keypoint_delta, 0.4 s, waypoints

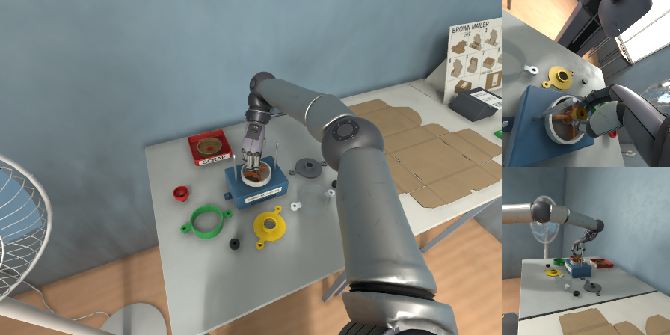R 13 473 443, 0 100 1, -31 1 -95, 19, tips 13 23 104, 20 54 105, 6 54 105, -8 36 47. Base. Head -22 48. Camera 580, 0 74 67, 100 0 0

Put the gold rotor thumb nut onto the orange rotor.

R500505500496500486505499514t502521493i498489496m499491496r500500500 B500500500 E501500
